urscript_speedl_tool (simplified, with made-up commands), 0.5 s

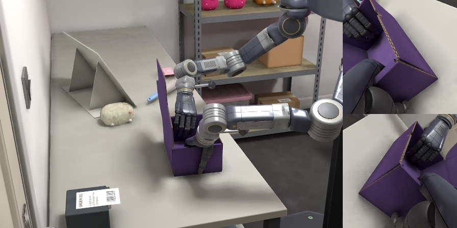R 32 763 1511, -16 98 -14, 15 -12 -98, 8, tips 15 38 122, 21 61 124, 4 61 124, -13 62 121, -27 65 109. L 68 772 1281, -16 98 -10, 15 -8 -99, 6, tips 14 -36 124, 21 -58 124, 4 -58 125, -13 -57 122, -28 -66 109. Base. Camera 792, -1 41 91, 100 3 0

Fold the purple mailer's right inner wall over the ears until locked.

right: speedl(in_tool([-0.006, -0.002, -0.025, 0.03, 0.01, 0.01]), a=5)
right: rq_move(242)
right: set_thumb([0.000, 0.000, 0.000])
right: set_index([0.000, 0.000, 0.000])
right: set_middle([0.000, -0.002, 0.002])
right: set_ring([0.000, 0.000, 0.000])
right: set_little([0.000, -0.002, 0.000])
left: speedl(in_tool([-0.001, 0.002, 0.001, 0.00, 0.00, 0.00]), a=5)
left: rq_move(255)
left: set_thumb([0.000, 0.002, 0.001])
left: set_index([0.000, 0.000, 0.000])
left: set_middle([0.000, 0.000, 0.000])
left: set_ring([0.000, 0.000, 0.000])
left: set_little([0.000, 0.000, 0.000])
set_base([0.000, 0.000, 0.003])
